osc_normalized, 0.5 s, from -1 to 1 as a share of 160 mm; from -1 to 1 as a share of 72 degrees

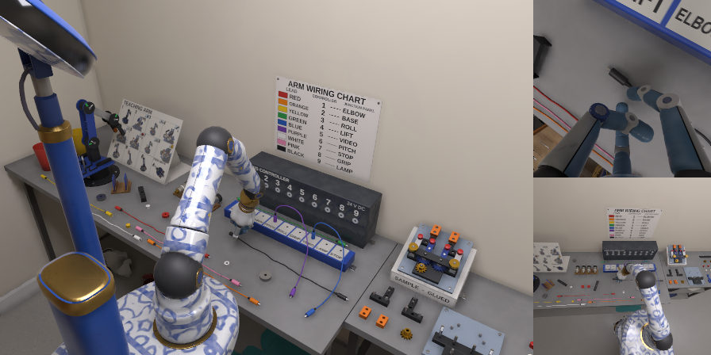R 514 237 842, 1 36 -93, -1 -93 -36, 24, tips 0 28 102, 13 8 146, -14 8 146. Base. Camera -380 -597 1841, 67 52 -53, 62 -79 1

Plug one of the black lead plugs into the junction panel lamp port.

[0.049, 0.048, -0.072, 0.001, 0.002, -0.014, 0.66, 0.000, 0.000, 0.000, 0.000, 0.000, 0.000, 0.000, 0.000, 0.000, 0.000, 0.000, 0.000]
